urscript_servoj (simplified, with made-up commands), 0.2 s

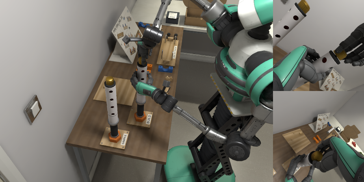R joints 127 24 -120 101 104 -107 151, 428 -149 454, 1 -1 -100, 3 -100 1, 29, tips 14 24 124, 21 69 126, 4 68 126, -12 62 122, -27 65 109. L joints 11 12 -39 105 60 -20 50, 429 -146 369, -5 -100 2, -100 5 0, 42, tips 15 -15 124, 21 -72 126, 4 -72 126, -12 -72 122, -27 -69 109. Torso joints 445. Base. Camera 588 718 1114, -11 -70 -70, -99 14 1
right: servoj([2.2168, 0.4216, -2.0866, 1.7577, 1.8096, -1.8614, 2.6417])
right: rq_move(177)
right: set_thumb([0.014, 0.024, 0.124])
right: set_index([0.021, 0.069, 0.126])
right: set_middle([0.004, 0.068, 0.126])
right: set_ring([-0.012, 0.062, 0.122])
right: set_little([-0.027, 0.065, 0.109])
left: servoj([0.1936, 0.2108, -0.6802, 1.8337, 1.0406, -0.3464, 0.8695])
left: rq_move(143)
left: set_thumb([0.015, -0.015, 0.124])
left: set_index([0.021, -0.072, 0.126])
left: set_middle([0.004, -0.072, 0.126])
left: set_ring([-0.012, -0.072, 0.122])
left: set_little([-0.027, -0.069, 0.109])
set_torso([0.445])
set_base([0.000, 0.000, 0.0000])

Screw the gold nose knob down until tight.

right: servoj([2.2179, 0.4272, -2.0835, 1.7613, 1.8044, -1.8556, 2.6279])
right: rq_move(174)
right: set_middle([0.004, 0.068, 0.125])
right: set_ring([-0.012, 0.064, 0.122])
right: set_little([-0.027, 0.067, 0.109])
left: servoj([0.1901, 0.2079, -0.6789, 1.8352, 1.0362, -0.3504, 0.8743])
left: rq_move(182)
left: set_thumb([0.016, -0.048, 0.116])
left: set_index([0.020, -0.054, 0.121])
left: set_middle([0.004, -0.063, 0.123])
left: set_ring([-0.012, -0.067, 0.121])
left: set_little([-0.028, -0.067, 0.109])
